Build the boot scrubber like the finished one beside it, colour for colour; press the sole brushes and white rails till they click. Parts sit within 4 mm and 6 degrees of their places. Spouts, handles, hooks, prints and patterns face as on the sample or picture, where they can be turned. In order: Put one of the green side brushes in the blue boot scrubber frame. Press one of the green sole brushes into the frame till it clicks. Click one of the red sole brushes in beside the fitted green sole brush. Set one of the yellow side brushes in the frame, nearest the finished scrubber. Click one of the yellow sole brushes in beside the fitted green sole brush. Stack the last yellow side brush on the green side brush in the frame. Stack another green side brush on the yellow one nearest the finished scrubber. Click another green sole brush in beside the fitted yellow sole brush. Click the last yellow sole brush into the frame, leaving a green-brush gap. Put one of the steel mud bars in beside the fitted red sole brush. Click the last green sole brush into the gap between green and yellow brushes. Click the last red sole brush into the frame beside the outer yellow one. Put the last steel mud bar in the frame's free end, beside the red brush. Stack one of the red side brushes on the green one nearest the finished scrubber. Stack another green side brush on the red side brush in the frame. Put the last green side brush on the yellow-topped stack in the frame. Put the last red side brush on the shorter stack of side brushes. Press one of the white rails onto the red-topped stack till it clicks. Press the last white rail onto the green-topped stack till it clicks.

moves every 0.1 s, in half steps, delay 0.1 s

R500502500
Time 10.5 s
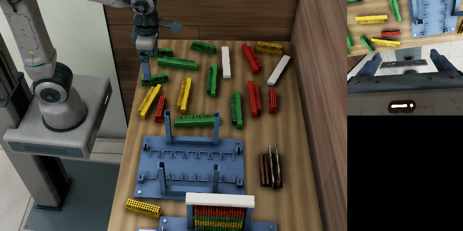C549 R474704482500600500484500401110e388633491

R500498500
R500486500e500484500
R500470500e500466500
R500456500e498454501
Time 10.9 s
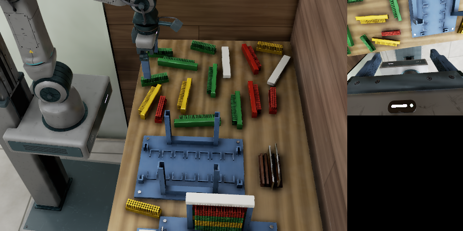C549 R474701482500600500484500401110e388632491

R500448500e498454501
R500448500e497456499
R500454500e497456499
R499458498e500456500
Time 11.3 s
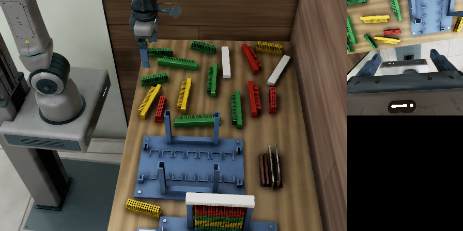C549 R474689482500600500484500401110e388621491

R499458498e500456500
R500462500e500456500
R500462500e500456500
R500464500e500456500
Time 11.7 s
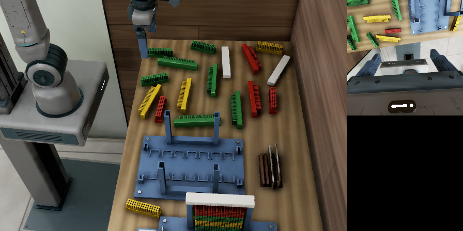C549 R474681481500600500484500401110e388612491

R500474500e500458500
R500490500
hold
hold
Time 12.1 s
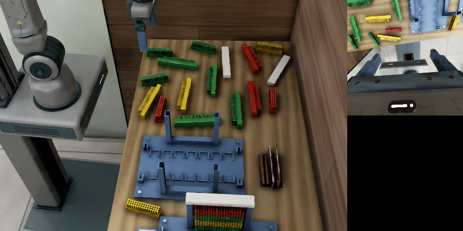C549 R474677481500600500484500401110e388606491

hold
hold
R508514510500508500500
R517530521500516500500
R529548534500524500500
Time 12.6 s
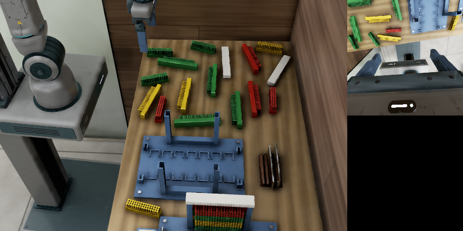C549 R475679483500600500481500402110e390607492

R537558543500530500500
R542568550500534500500
R545574553500538500460
R545576553500540500460
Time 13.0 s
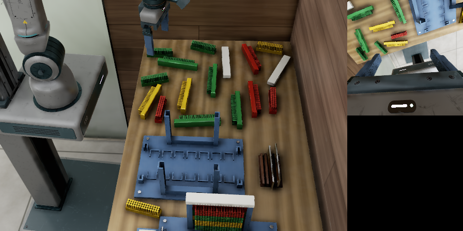C549 R483691492500600499460499408109e401607493

R546576555500538500460
R546576555502538499482
R548574554502540499500
R545574553499540498500
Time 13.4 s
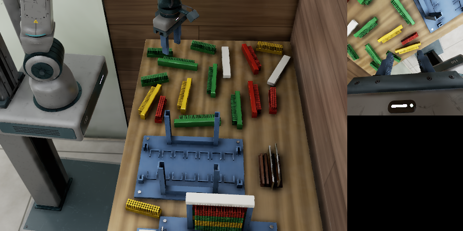C549 R493706503499600500436500423052e416610496

R546574555499538498500
R546576555500538500500
R545576553500540500500
R547576552501540497500
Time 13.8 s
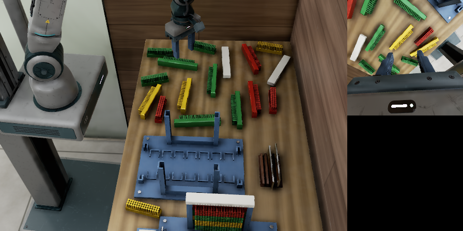C549 R501719512499600499420499441052e428615500

R546574555501540497500
R546574555500538500500
R546574555500538500500
R546576555499540498500
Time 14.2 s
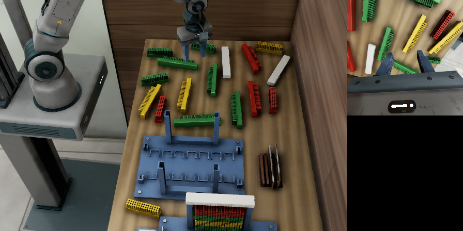C549 R512736525499600500405499469052e446626511

R545576553499540498500
R544574551502538499500
R544570549502536499500
R536564541499530498500
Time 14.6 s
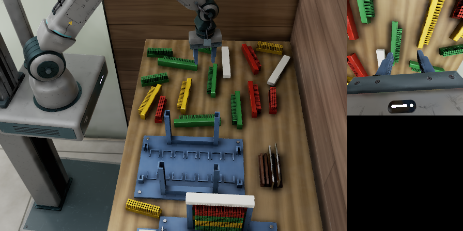C549 R521751536499600500400499496052e457639521

R528558536499524498500
R518546523501516497500
R511534511502510499500
R506518504
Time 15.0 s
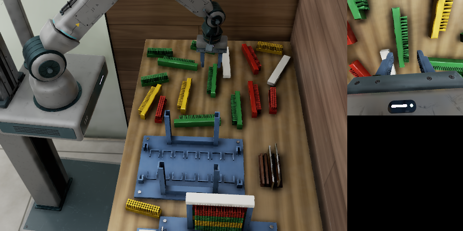C549 R526761542500600500401500511052e461647526

hold
hold
hold
hold
R502520499
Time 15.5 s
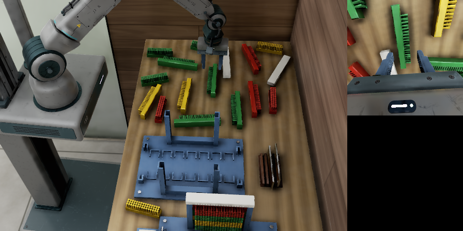C549 R527763543500600500401500513052e462649526

R506540498
R505560496
R503562497
R500554500
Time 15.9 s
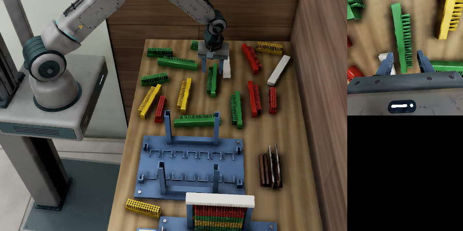C549 R528772542500600500401500513052e466655527

R500538500
R500524500
hold
R500504500
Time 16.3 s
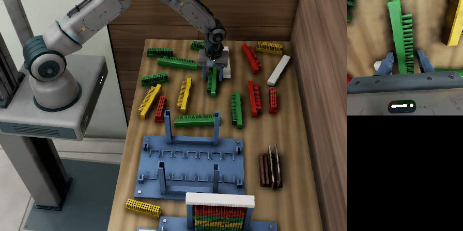C549 R528778542500600500401500513052e468658528

R500502500
R500502500500500500460
R500502500500500500460
R500502500500500500466
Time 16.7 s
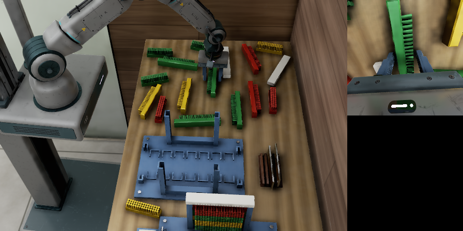C549 R528779542500600500401500513034e468659528

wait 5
R500504500
hold
hold
R499484498
R496464491500496500500
R489444472500482500500
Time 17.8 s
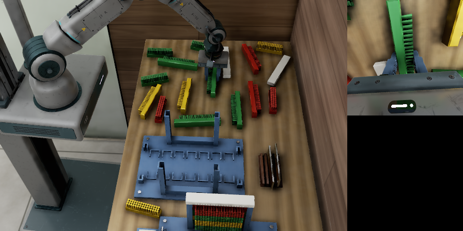C549 R528777542500600500401500513033e467656527

R482438449500468500500
R473440427500454500500
R467446414500446500500
R465450408500442500500
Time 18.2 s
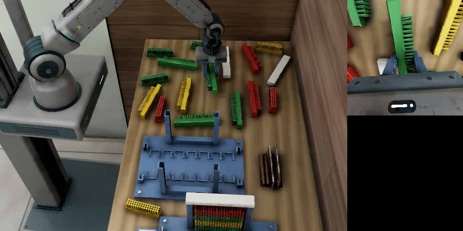C549 R525766533500600500400500492033e463646520

R467450408501440502500
R465450408501440502500
R464450407500442500500
R465450408500442500500
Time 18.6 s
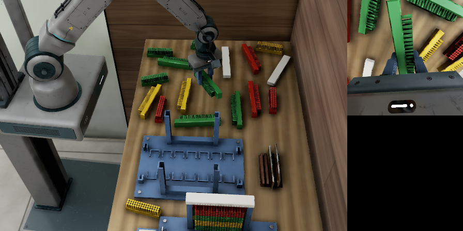C549 R516754512500600501415501448033e455632500

R465450408498440501500
R467450408498440501500
R465450408500442500500
R465452408501442502500
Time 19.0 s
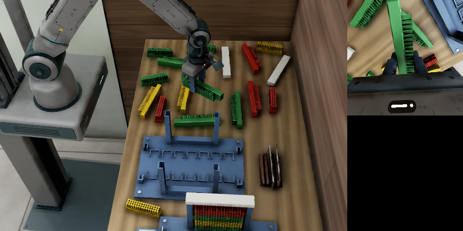C549 R509743493500600500444500417033e445623488

R467460412501444502500
R471472423500450500500
R476484436500458500500
R483494453500468500500
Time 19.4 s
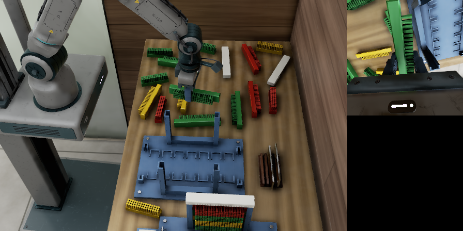C549 R503736477500600500474500403033e438620480

R489500468500478500500e487496477
R493502483
hold
hold
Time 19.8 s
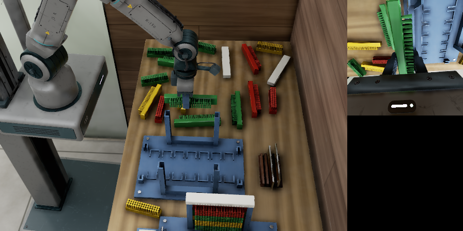C549 R500735470500600500491500400033e435619476

hold
hold
R504504479
R508506460500498500500
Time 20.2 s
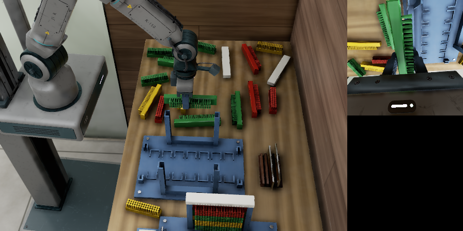C549 R500735470500600500491500400033e435619475

R507510454
R504512466
R501512482497500499500
R501514491
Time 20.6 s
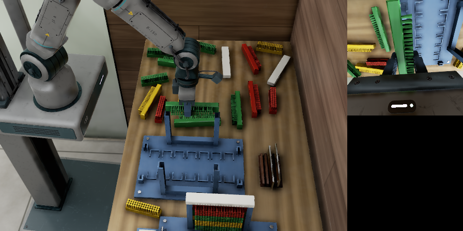C549 R501737462500600500492500400033e437621472

R501516497
R500516500
R500516500
R500516500
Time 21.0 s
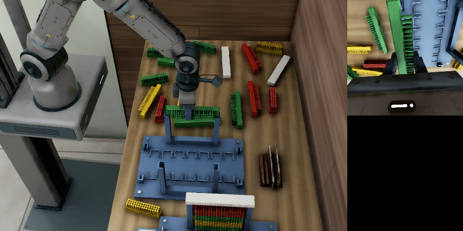C549 R501739461500600499492499400033e438622472

R500514500
hold
hold
R500498500
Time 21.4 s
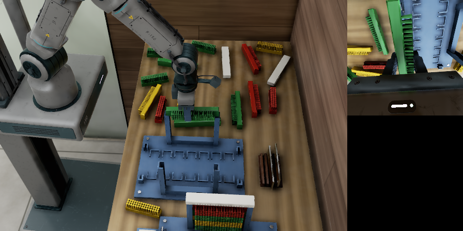C549 R501740461503600499492499400033e438621472

R500486500
R500476504
R496474512
R496482528
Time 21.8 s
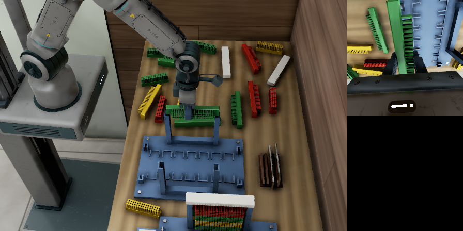C549 R501737462500600499492499400033e437621472

R496494538
R496500538
R494502528
R497502514503500501500
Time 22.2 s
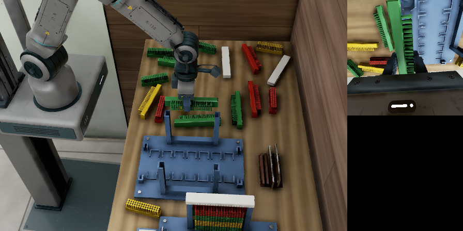C549 R500735469500600499492499400033e435619476

hold
R501502502
hold
hold
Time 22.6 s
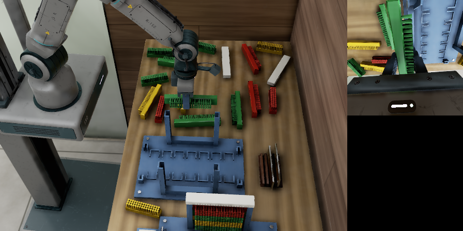C549 R500735470500600500492500400033e435619476

hold
R502504478
R502506458
R503510454
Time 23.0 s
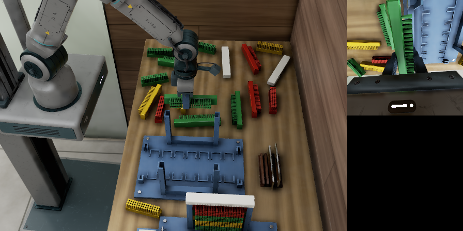C549 R500735469500600500492500400033e435619476

R504512466499500498500
R501514482
R501514491
R500516496
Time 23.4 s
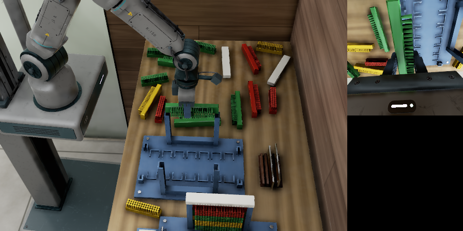C549 R501737462500600500492500400033e436621472

R500516500
R498516501
R500514500
R500512500
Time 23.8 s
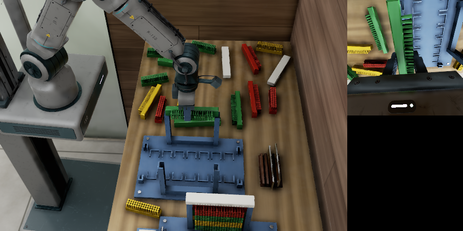C549 R501740461501600500492500400033e438622472

hold
hold
hold
R500518500
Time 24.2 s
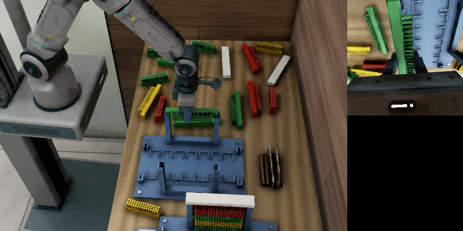C549 R501741461500600500492500400033e439622472

R500536500
R500556500
R500566500
R498578501
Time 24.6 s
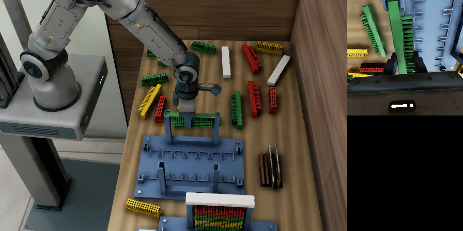C549 R501751461500600500492500400033e444626470

R500582500
R500576500
R500566500
R500550500
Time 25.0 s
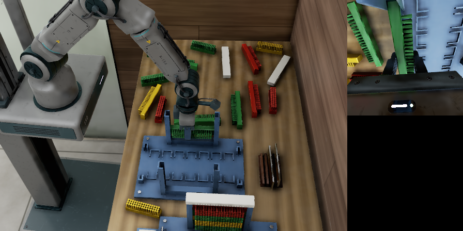C549 R501766461500600500492500400033e453635468

R500538500
R500524500
R500512500498500501510
R500506500498500501509
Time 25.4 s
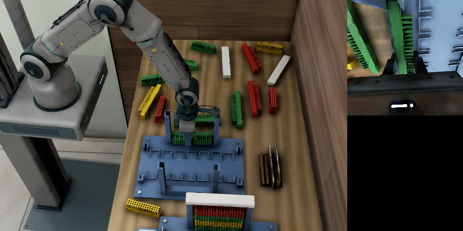C549 R501771461500600500492500400043e457638468

R498506501500500500500
hold
hold
hold
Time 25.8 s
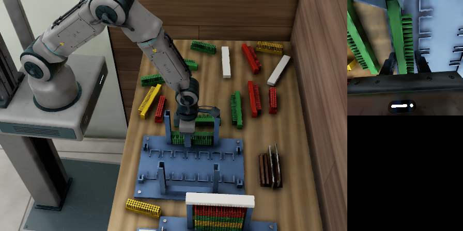C549 R501771461500600500492500400042e457638468

R500480500
R500456500
R501428502
R503418512500502500500
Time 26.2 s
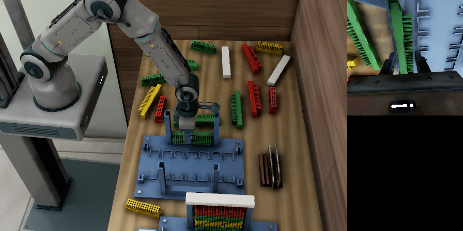C549 R501763462500600500492500400042e452633469

R509436548501504502500
R512466588500506504500e489480543
R517494610500508506500e510496552
R516506614500508506500e521506556
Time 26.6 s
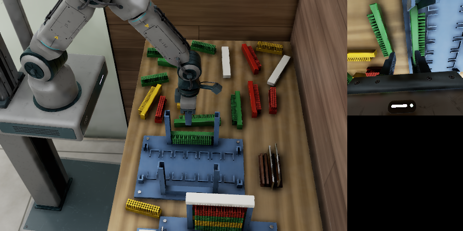C549 R503754476498600500488499401042e449628477

R517512616502508506500
R518512618502508506500
R517512616502508504500
R514512615500508504500
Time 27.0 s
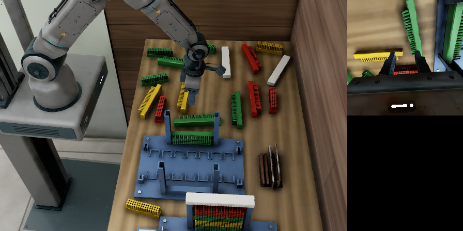C549 R507756500494600501482500402042e455631489

R515512617500508506500
R517512616502508506500
R517512616502508504500
R516510614502508504500
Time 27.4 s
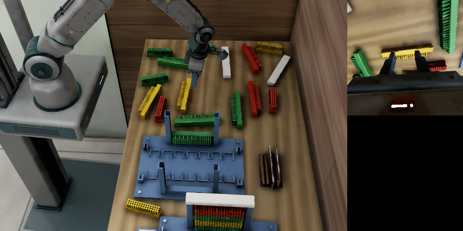C549 R510758524490600502476499403042e460637502

R517510616502510506500
R516512614502510506500
R517512616502508504500
R517512616502508504500
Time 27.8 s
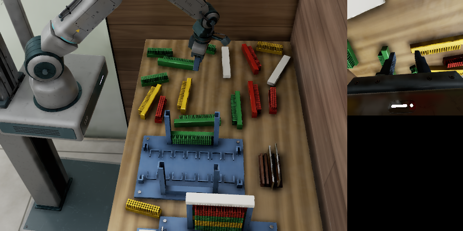C549 R514760548487599503470499405042e464645515

R517510616504508505500
R516510614504508505500
R515510612502508504500
R516512608502508504500
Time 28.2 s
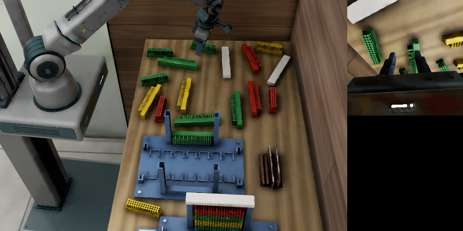C549 R517761569484599505465500406042e466653524

R514514594503506503500
R510516573503506503500
R508520551
R505522533
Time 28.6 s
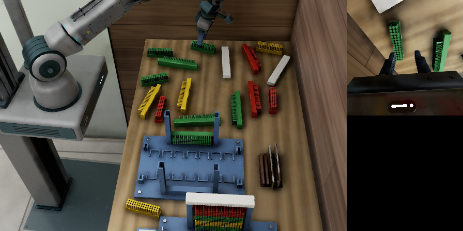C549 R520764587482598507461500408042e468666535

R503514514500502500500
R500506504
hold
hold
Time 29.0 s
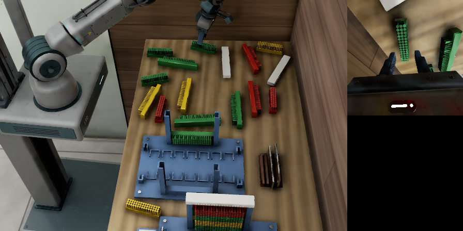C549 R520766590482598507460499408042e468671538

R506510500
R511522500
R508542499
R504556500
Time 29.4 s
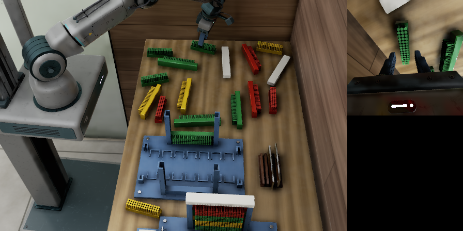C549 R522770590482598507460499408042e470674539

R502554499
R502540499
R500522500
R500512500
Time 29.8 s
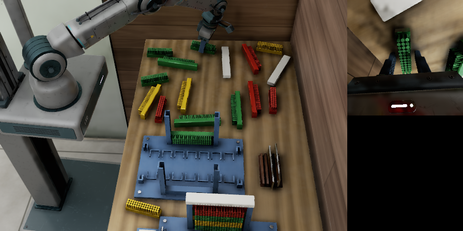C549 R522778590482598507460499408042e471680540

hold
hold
R499500498500500500460
R499500498500500500460
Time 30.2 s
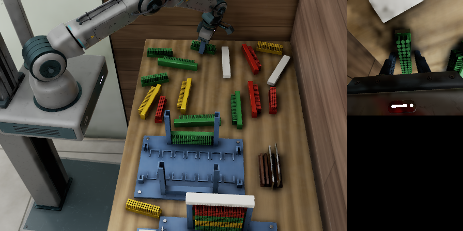C549 R522779590482598507460499408042e471681540

R500502500500500500471
hold
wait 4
R500480500
R499458498
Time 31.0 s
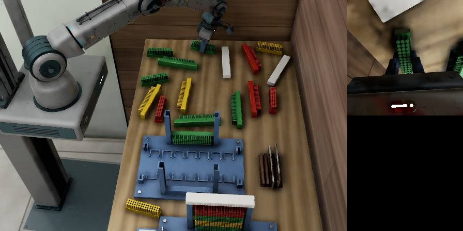C549 R522779590482598507460499408024e471680539

R497430488502502499500
R492422471500506500500
R484430440500514500500e485402448
R477450410500522500500
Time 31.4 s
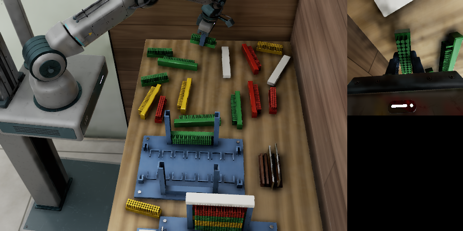C549 R521764586482598508457500409024e468665534

R472462395501526502500
R472466393499526503500
R472468393498524501500
R472468393500526500500
